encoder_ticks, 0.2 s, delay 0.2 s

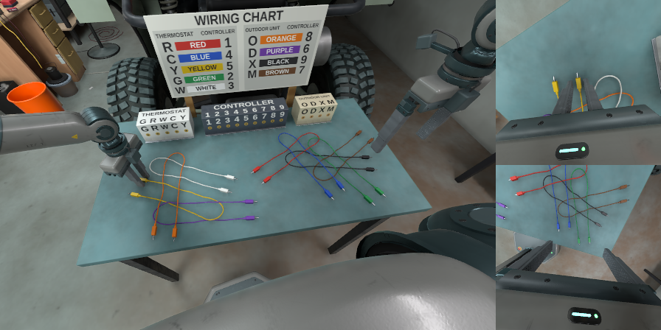R joints 41 104 -34 134 -77 88 -144, 331 -491 254, 0 0 -100, 0 -100 0, 128. L joints 90 36 -116 100 -94 64 -53, 597 204 15, 0 0 -100, 88 -47 0, 27. Torso joints 720. Base. Camera 123 -25 634, 55 -18 -82, -32 -95 0
2518,3228,1660,3574,1171,3055,404,128,3077,2454,725,3182,974,2777,1441,27,720,0,0,2048

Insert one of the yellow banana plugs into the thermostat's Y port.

2517,3227,1661,3573,1171,3055,404,128,3076,2453,725,3178,975,2778,1438,21,720,0,0,2048
